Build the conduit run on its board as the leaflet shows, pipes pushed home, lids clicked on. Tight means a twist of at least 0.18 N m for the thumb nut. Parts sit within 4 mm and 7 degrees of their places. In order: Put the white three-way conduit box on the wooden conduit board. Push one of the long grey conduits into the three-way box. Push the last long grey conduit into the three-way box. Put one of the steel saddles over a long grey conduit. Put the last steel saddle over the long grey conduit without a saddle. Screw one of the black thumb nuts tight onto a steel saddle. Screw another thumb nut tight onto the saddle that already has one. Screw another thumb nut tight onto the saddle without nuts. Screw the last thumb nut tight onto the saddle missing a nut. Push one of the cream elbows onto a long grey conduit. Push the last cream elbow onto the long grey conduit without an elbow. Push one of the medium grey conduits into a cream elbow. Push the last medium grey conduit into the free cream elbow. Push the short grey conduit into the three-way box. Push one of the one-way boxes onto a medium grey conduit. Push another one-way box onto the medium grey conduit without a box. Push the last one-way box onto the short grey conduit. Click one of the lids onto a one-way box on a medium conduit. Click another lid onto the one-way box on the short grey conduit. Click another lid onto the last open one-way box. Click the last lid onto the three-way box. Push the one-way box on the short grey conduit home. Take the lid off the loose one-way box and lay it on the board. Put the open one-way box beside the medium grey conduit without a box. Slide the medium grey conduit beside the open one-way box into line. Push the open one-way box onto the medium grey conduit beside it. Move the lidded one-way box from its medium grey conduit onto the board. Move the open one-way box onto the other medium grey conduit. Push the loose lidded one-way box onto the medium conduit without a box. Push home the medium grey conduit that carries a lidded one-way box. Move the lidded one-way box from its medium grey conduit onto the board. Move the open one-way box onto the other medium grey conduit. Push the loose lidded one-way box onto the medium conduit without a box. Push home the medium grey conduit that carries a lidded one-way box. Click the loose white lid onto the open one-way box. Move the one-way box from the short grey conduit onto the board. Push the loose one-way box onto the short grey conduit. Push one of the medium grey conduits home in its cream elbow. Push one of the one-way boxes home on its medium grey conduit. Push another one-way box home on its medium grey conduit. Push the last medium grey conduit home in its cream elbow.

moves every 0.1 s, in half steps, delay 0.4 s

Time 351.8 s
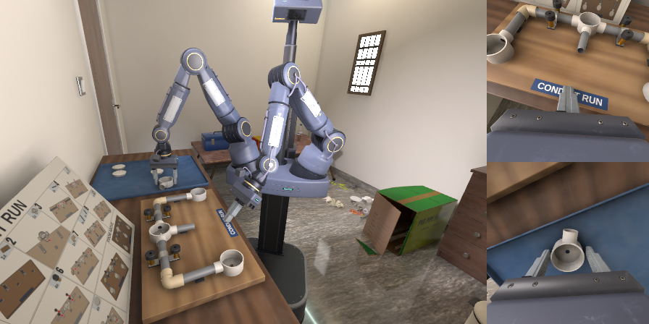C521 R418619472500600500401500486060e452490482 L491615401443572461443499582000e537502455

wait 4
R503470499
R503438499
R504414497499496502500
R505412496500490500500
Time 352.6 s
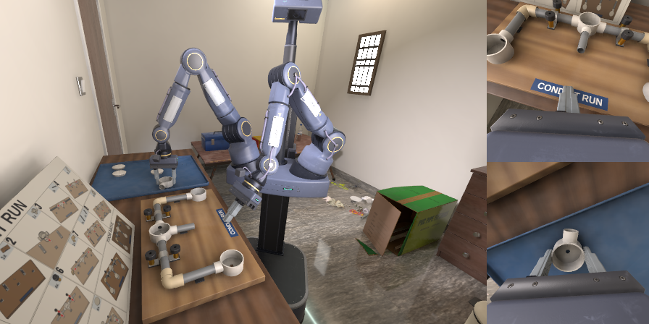C521 R418619472500600500401500486060e452490482 L491615401443572461443499582000e537502455

R511438488500478500500
R518470480500462500500
R524490472500446500500
R529496468500436500500
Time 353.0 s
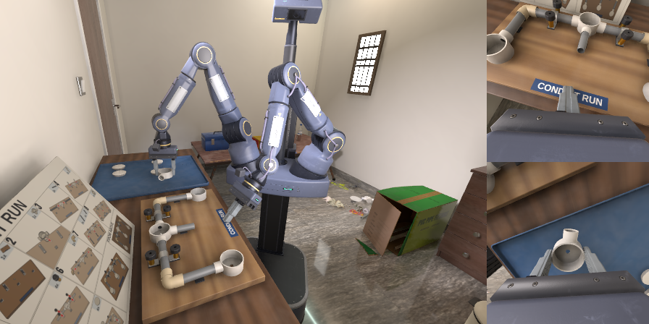C521 R419601471500600500402500481060e463483494 L491615401443572461443499582000e537502455

R531498464500432500500
R532498465500430500500
R532498467500430500500
R531498464500430500500
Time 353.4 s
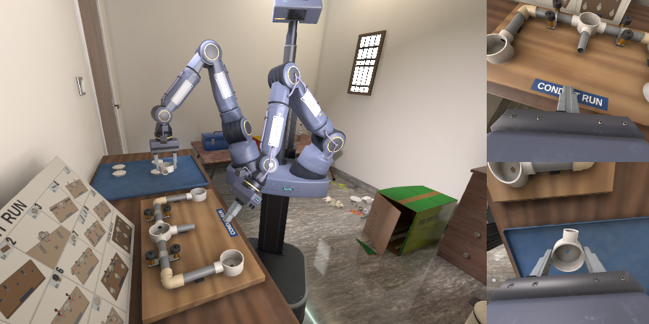C521 R423599466500600500415500448060e465482498 L491615401443572461443499582000e537502455

R531498464500430500500
R531498464500430500500
R532498467500432500500
R532498467500430500500
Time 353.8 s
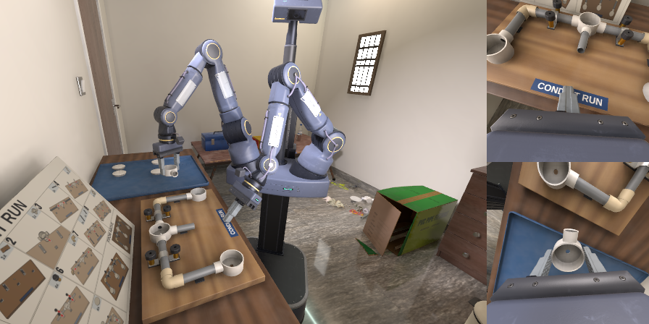C521 R430599457500600500459500409060e465482497 L491615401443572461443499582000e537502455

R532498465500430500500
R531496464500430500500
R530496466500432500500
R530498466500430500500
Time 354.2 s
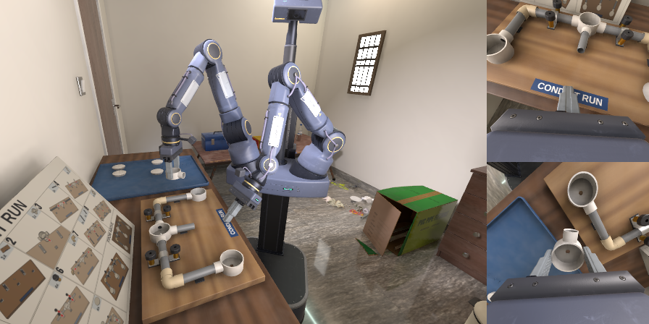C521 R436598450500600500512500401060e465482495 L491615401443572461443499582000e537502455

R532498465500428500500
R532498465500430500500
R530498466500432500500
R531498464500430500500
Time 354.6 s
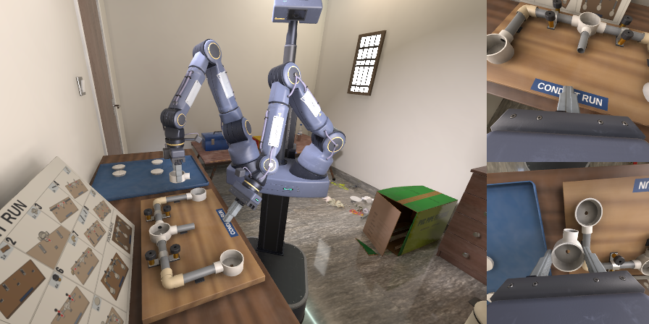C521 R441598443500600500555500416060e464483492 L491615401443572461443499582000e537502455

R532498467500430500500
R532496467500430500500
R531498464500430500500
R531498464498430499500
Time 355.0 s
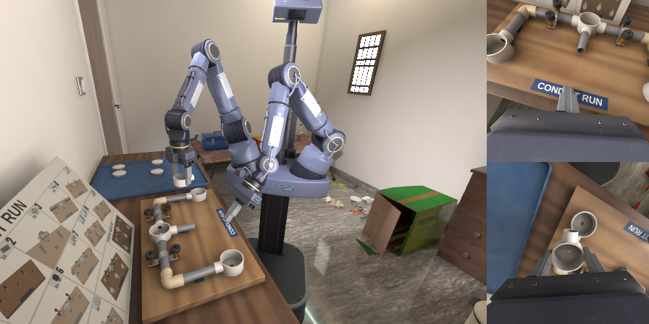C521 R448598435500600500590500456060e463483488 L491615401443572461443499582000e537502455

R532498467498430499500
R532498467500430500500
R532498467500430500500
R531498464500428500500
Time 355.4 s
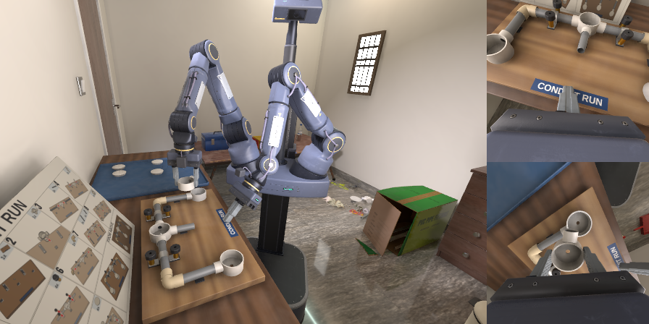C521 R455597426500600499599500514060e463485483 L491615401443572461443499582000e537502455

R531496464499430502500
R532496467499430502500
R532498467500430500500
R530498466500430500500
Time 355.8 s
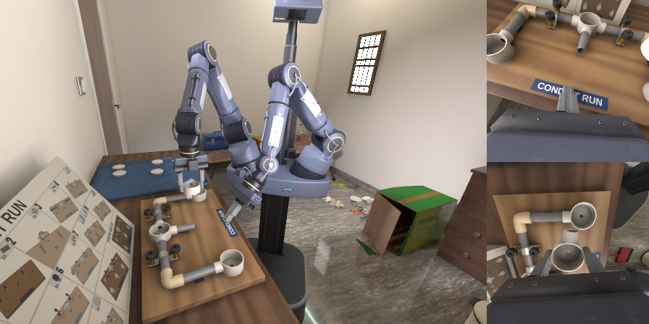C521 R461597419500600500578500563060e462486478 L491615401443572461443499582000e537502455

R532498465500430500500
R532498467498432499500
R532498467498430499500
R530498466500430500500
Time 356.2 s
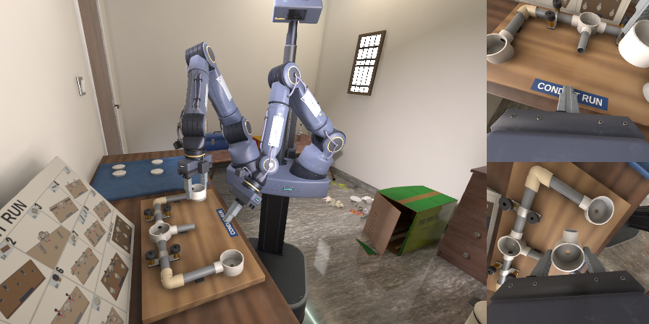C521 R466597412500600500541500591060e460489472 L491615401443572461443499582000e537502455

R530498466500430500500
R531498469500432500500
R526500473500444500500
R521508477499454502500
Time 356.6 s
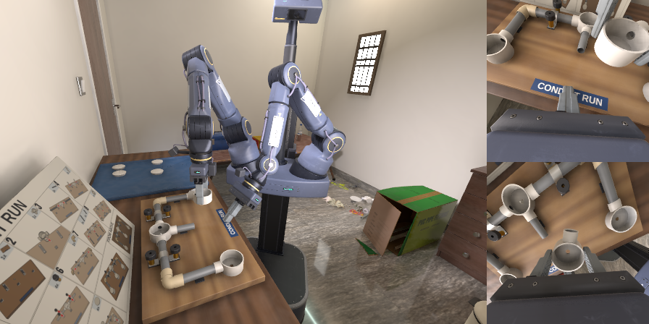C521 R473597404501600500490500600060e459492466 L491615401443572461443499582000e537502455

R515532485497470501500
R510554494500482500500
R505550498
R503532499
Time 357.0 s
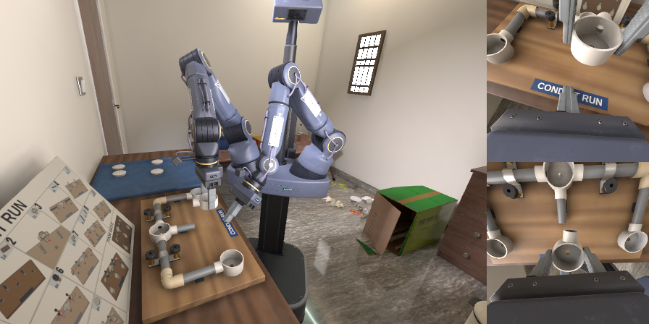C521 R478597398500600500449500586060e458496460 L491615401443572461443499582000e537502456

R502516501
R502508501
hold
hold
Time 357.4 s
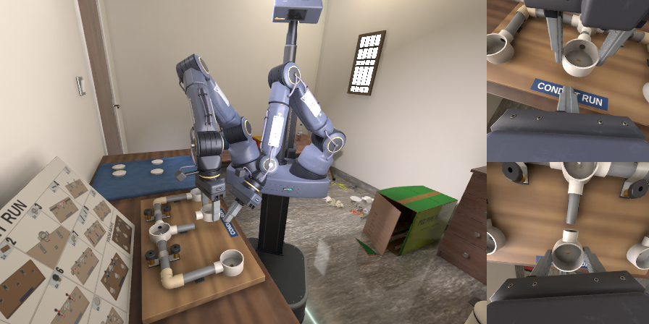C521 R479607397500600500442500581060e457500455 L491615401443572461443499582000e537502456

R502498501
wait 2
R504518502
R502534501
R496530498
R489518494
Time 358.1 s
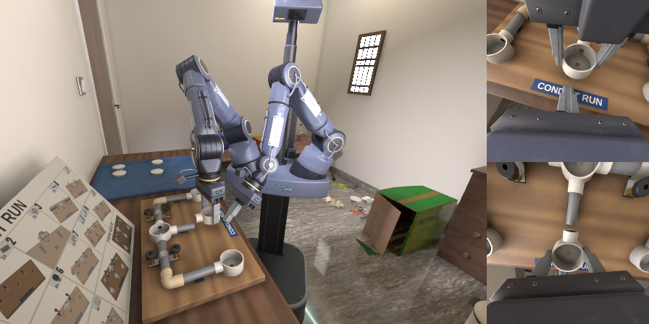C521 R479608397500600500442500582060e457501454 L491615401443572461443499582000e537502456

R484508491
R481500492
R477498492
R473500490
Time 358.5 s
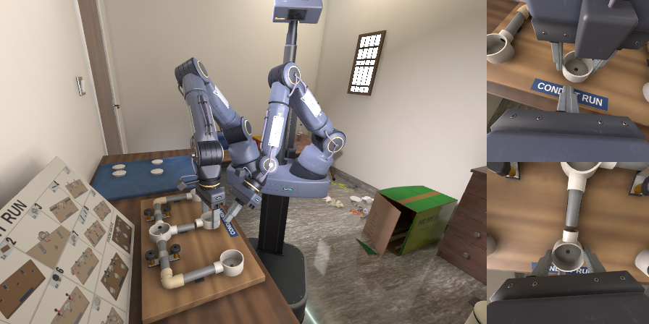C521 R478614397500600500442500582060e457504451 L491615401443572461443499582000e537502456

R472500489
R472500489
R475500491
R479500493498500504500
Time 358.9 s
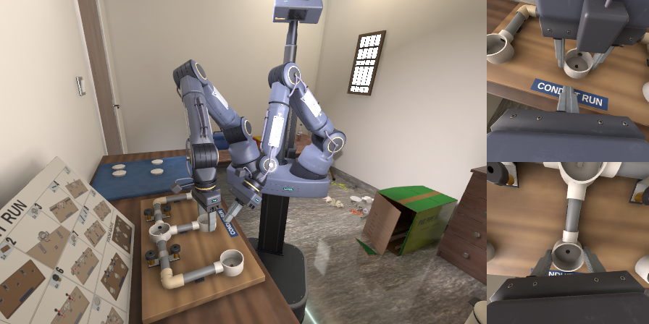C521 R475615395501600501442500581060e455505451 L491615401443572461443499582000e537502455

hold
hold
R490500497
R502500501
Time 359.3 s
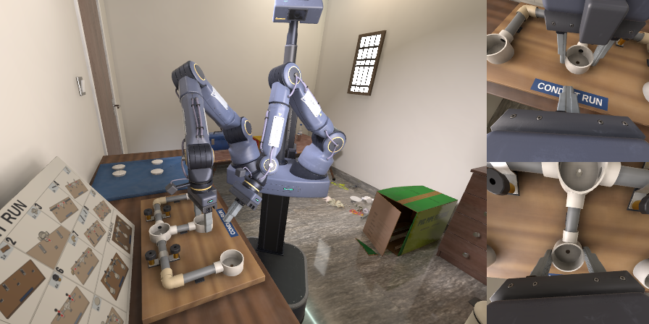C521 R473615395502600501442500581060e454506451 L491615401443572461443499582000e537502455

R507498504
R509498505
R509498505
hold
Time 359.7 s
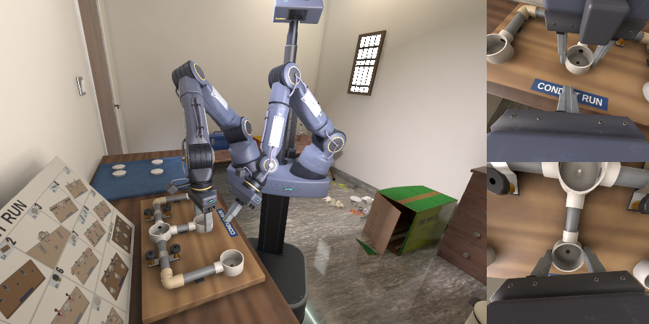C521 R473615395501600500442500581060e455505451 L491615401443572461443499582000e537502455

hold
hold
hold
R505498503
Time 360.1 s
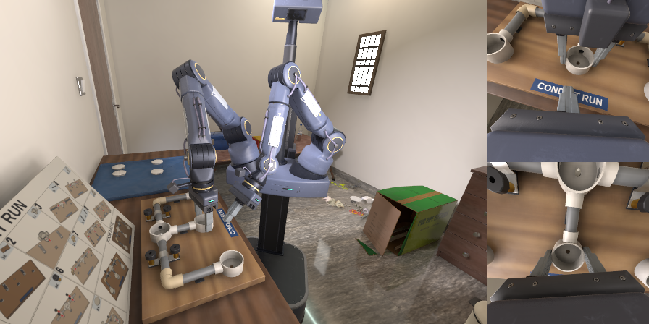C521 R474615395500600500442500581060e455505451 L491615401443572461443499582000e537502455

R502498501500500500510
R502498501500500500507
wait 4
R502494501 L520534509506498489500
R502470501 L515516506504498493500
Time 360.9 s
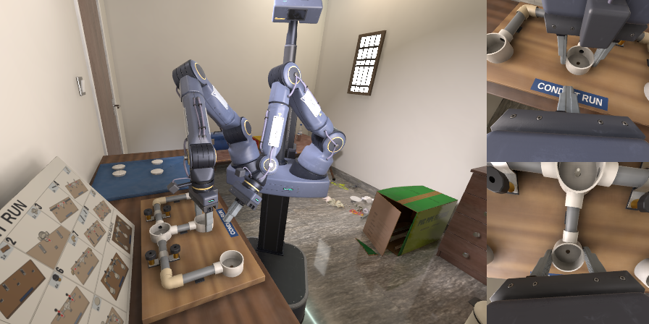C521 R474615395500600500442500581068e455505451 L491615401443572461443499582000e538502455

R501444503500500500506 L509494505503500495540
R493434517500506500500 L505466503501500498540
R480442532500512500500 L501436503497502505540
R460464558500522500500 L515422515498502504540
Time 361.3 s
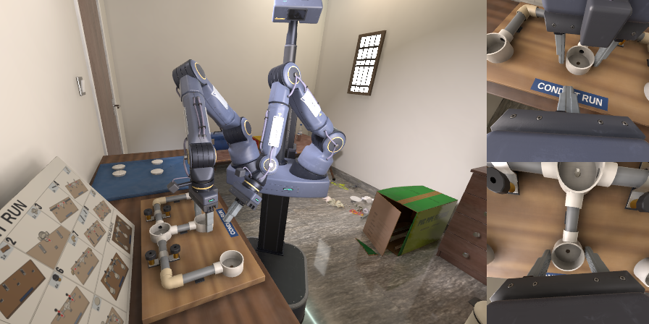C521 R473611395500600500442500581067e455503453 L491615401444573461442500582000e538502456

R447486576500530500500 L528420524500500500540
R440496586500534500500 L533416527500500500540
R435496590500536500500 L538414527500500500536
R435496590500536500500 L538416527
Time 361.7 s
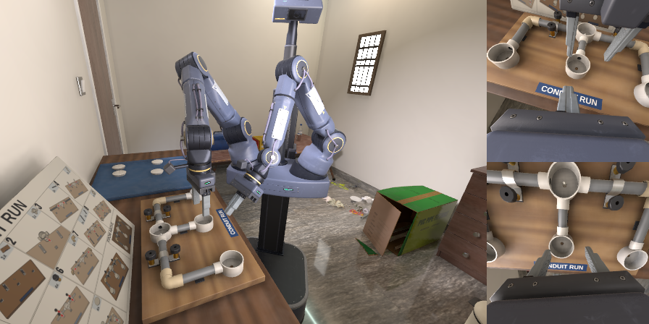C521 R469601402500600500450500586072e455496464 L493603402442571461443499582009e548493458

R436496588502536501500 L538418527
R435498590502536501500 L537420524
R436498588500536500500 L531428522
R436496588500536500500 L523448517
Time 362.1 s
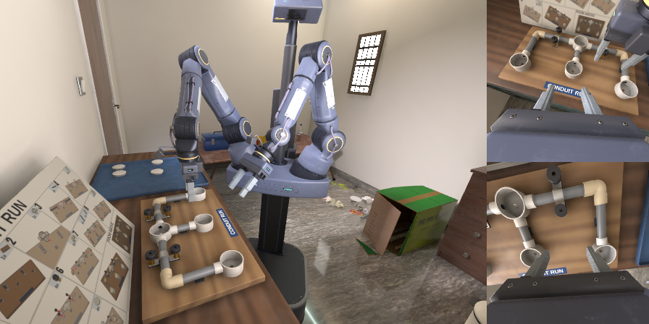C521 R453600423500600499477501597073e455489480 L501583408442571461443499582059e569481463

R436496588502534501500 L515468510
R436496588502534501500 L508484507
R435498590500536500500 L503492504
R436496588500536500500
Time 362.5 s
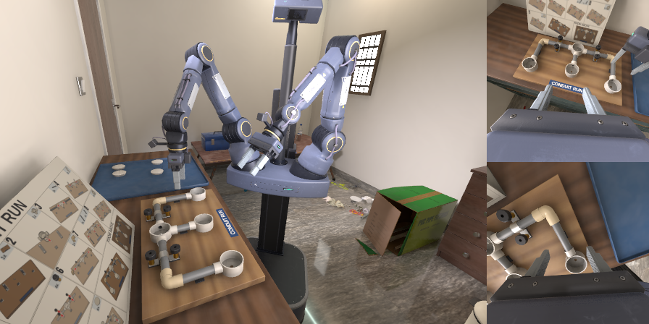C521 R439599443500600499504501600073e458485494 L507569412442572461443499582059e591477466

R435496590502536501500
R436496588502536501500
R437496586500534500500
R437496586499534502500
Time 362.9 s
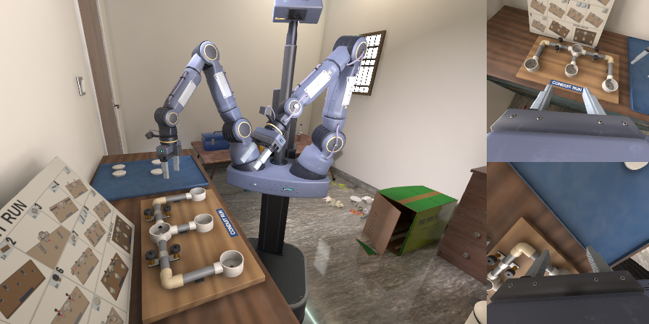C521 R425598462500600500531500595073e462483501 L507568413442572461443499582059e594477466

R435496590502536501500
R435496590502536501500
R436498588500536500500
R445502577500532500500
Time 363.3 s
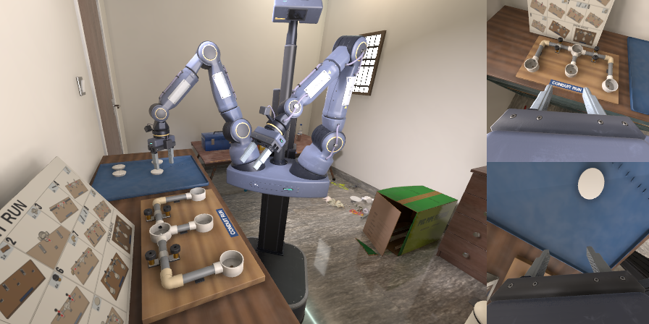C521 R413598479500600499552501586073e463483503 L507568413442572461443499582059e594477466

R455512567502526501500
R470534543502516501500
R487550520499508502500
R498546508
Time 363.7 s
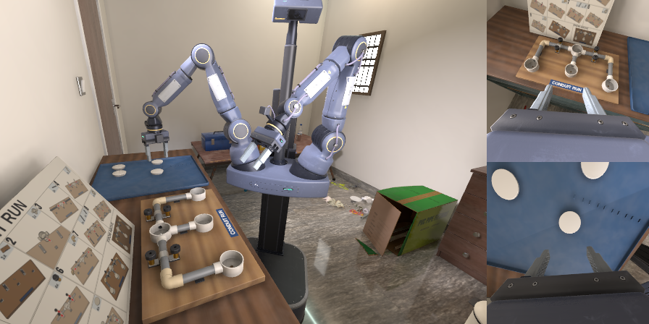C521 R400598498501600499572500569073e457486502 L507568413442572461443499582059e594477466

R504528502
R503514499
R503506499
R502502501
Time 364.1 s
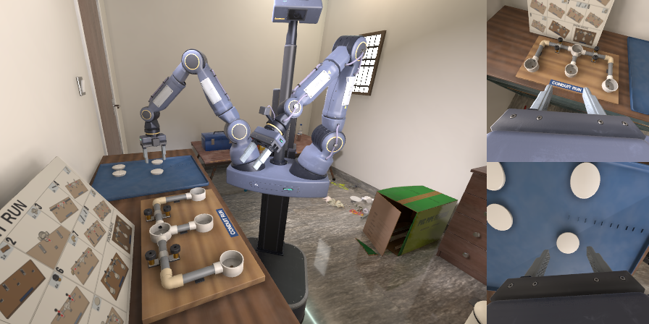C521 R395607504500600499578500563073e449491501 L507568413442572461443499582059e594477466

R502500501
hold
hold
R504522497
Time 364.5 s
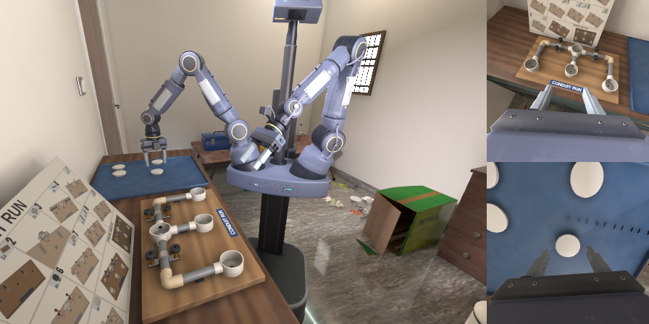C521 R396609504500600499578500563073e447491500 L507568413442572461443499582059e594477466

R505544496
R503542499
R502524501502500501500
R502512501
R503506499
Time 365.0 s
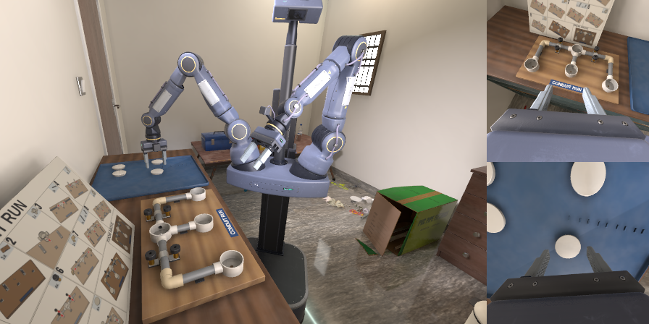C521 R396615503500600499578500563073e444494499 L507568413442572461443499582059e594477466

hold
L504498502
R502498501500500500460
R502498501500500500460
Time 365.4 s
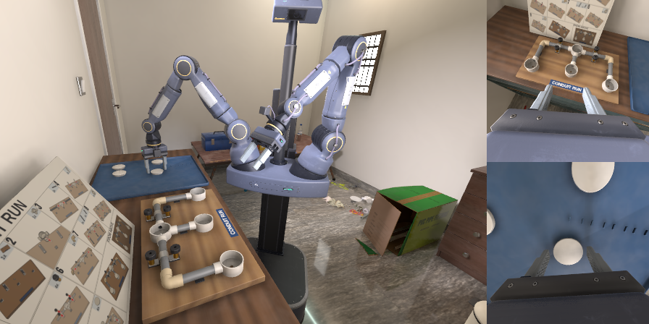C521 R396618503500600500578500563073e442496499 L507568413442572461443499582059e594477466

R502498501500500500460
hold
hold
hold
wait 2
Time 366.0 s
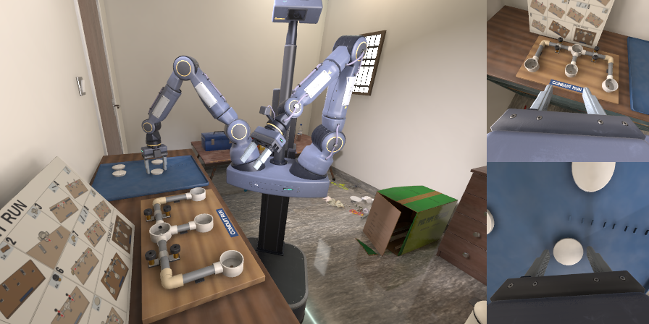C521 R396618503500600500578500563073e442496499 L507568413442572461443499582059e594477466

R502498501500500500460
R502498501500500500490
R502498501500500500490
R502498501500500500490
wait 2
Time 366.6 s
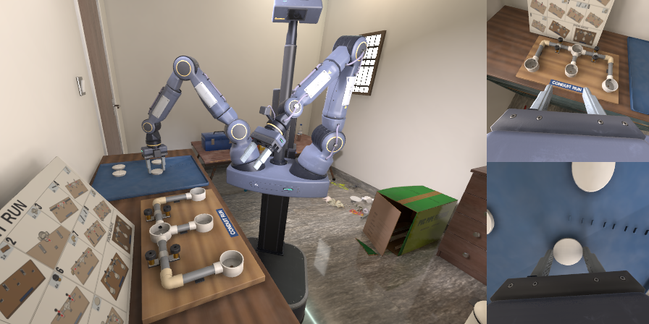C521 R396618503500600500578500563058e442496499 L507568413442572461443499582059e594477466

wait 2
R504468502
R504438502
R507418495
R513416484500498500500
R530438462500494500500
R548464437498490499500
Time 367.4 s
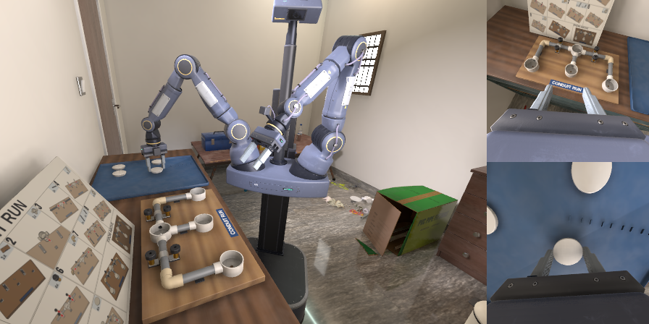C521 R396612503500600500578500563058e446492499 L507568413442572461443499582059e594477466

R559484421500488500500
R565492414500486500500
R569494410500486500500
R568496412498486499500
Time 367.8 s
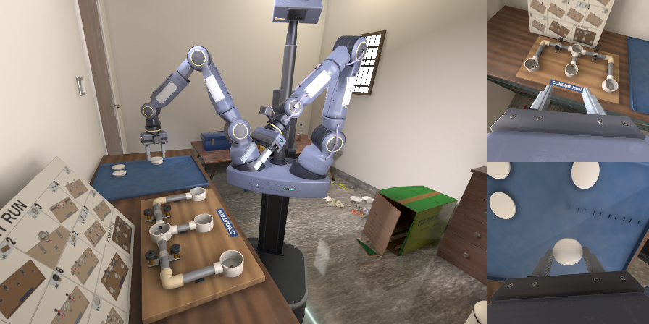C521 R402598495500600500575500566058e458485502 L507568413442572461443499582059e594477466

R567496411498486499500
R567494409500486500500
R567494409500486500500
R567496414498486499500
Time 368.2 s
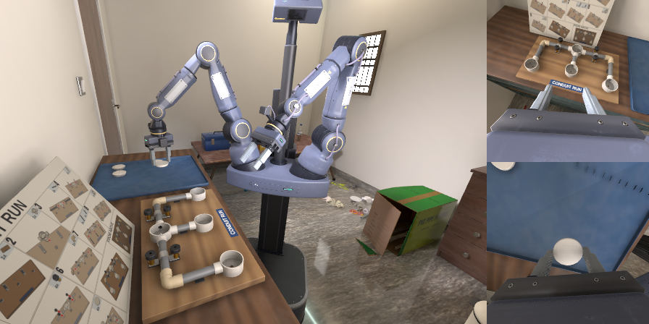C521 R415597475500600500568500573058e463483503 L507568413442572461443499582059e594477466

R567494414498486499500
R566494413500486500500
R566496413500486500500
R567494411498486499500
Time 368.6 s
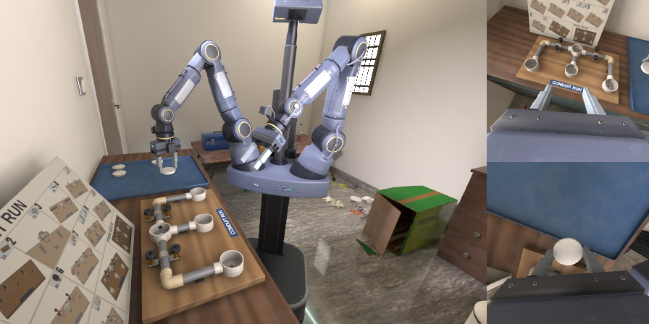C521 R429597455500600500560500580058e462483500 L507568413442572461443499582059e594477466

R566494413498486499500
R565494414500486500500
R567494411500486500500
R566496413498486499500
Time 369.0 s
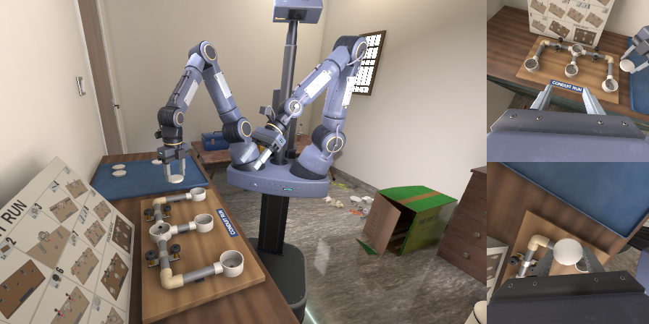C521 R443596435500600500551500586058e459485492 L507568413442572461443499582059e594477466

R567496414498486499500e495524434
R568494412500486500500
R566494413500486500500
R567494411498486499500
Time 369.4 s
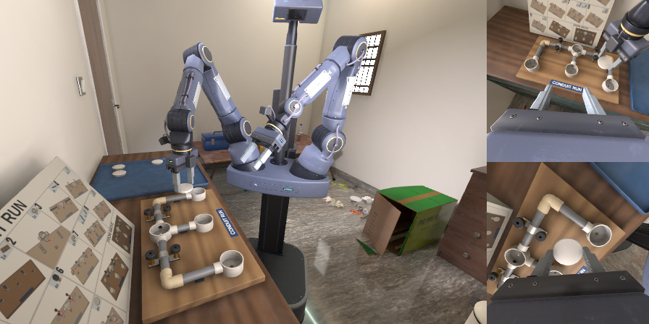C521 R458595413500600500540500592058e457489478 L507568413442572461443499582059e594477466

R565494414497486501500
R565496414499486502500
R566496413500486500500
R566494413498486499500
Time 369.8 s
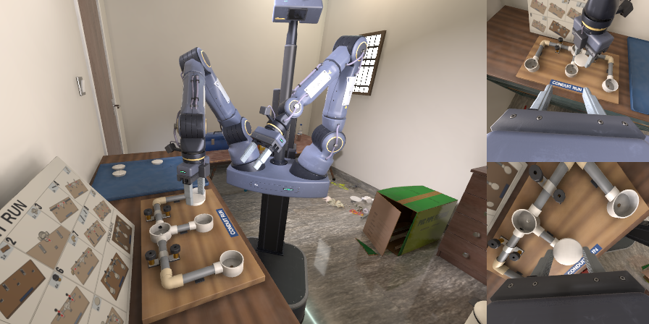C521 R472594393500600501530499595058e458495462 L507568413442572461443499582059e594477466

R566494413498486499500
R566496413497486501500
R561502421497488501500
R553510431500490500500
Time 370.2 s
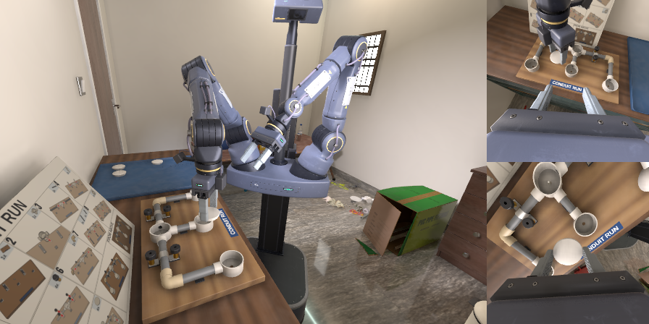C521 R484593376500600501521499598058e465504445 L507568413442572461443499582059e594477466

R534530455500494500500
R516550479
R503546495497498501500
R500530500
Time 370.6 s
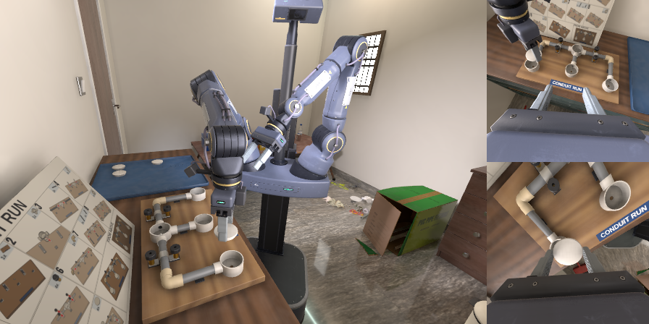C521 R497595357500600501511499599058e476515431 L507568413442572461443499582059e594477466

R499514502
R501506503
R501502503
hold
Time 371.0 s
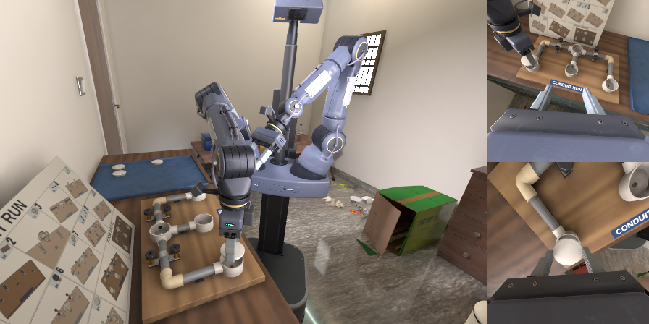C521 R498603355499600500510500599058e478521427 L507568413442572461443499582059e594477466

hold
hold
hold
hold
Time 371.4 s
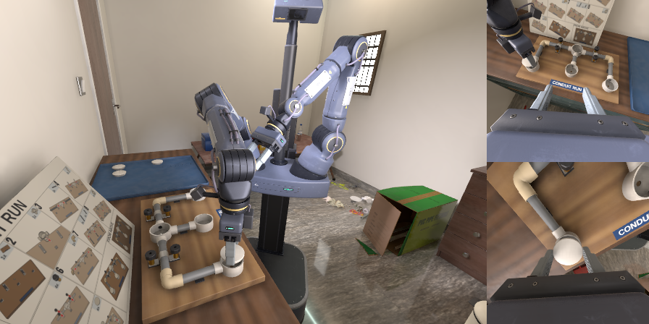C521 R498604355499600500510500599058e478521427 L507568413442572461443499582059e594477466

hold
R498500504
hold
R499498502
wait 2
R501508503
R501516503501500498500
R501518503
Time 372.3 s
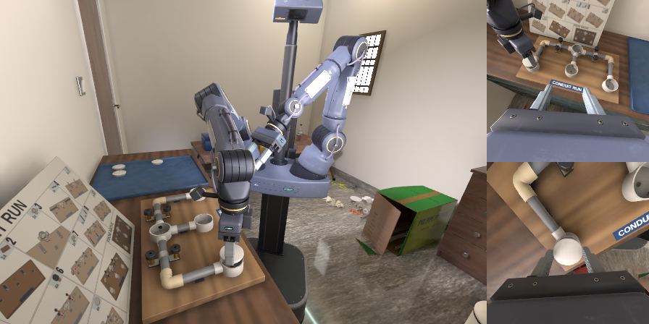C521 R498604355499600500510500599058e478521427 L507568413442572461443499582059e594477466

R502514501
R499512502
R499512502
R500516504
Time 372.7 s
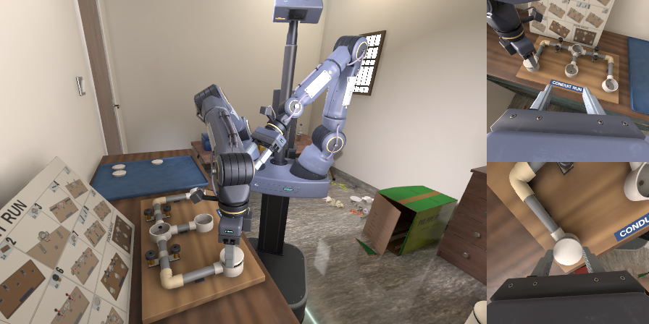C521 R498607355500600501510499599058e477523426 L507568413442572461443499582059e594477466

R499522506
R499524506
R498526508 L500500500
hold
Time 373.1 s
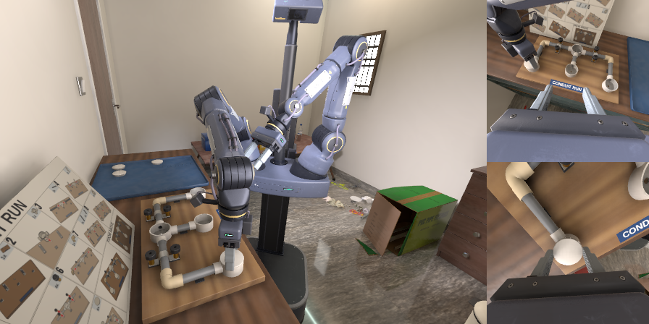C521 R498609355500600500510500599058e477523426 L507568413442572461443499582059e594477466

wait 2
R500518504
R502510501
R503506499
R503502499
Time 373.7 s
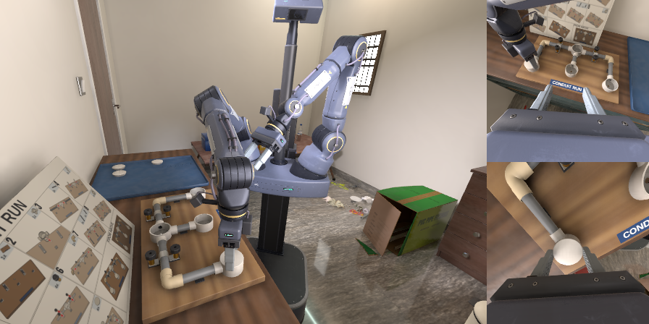C521 R498609355500600500510500599058e477523426 L508568413442572461443499582059e594477466

R504500502
R504498502500500500500
hold
hold
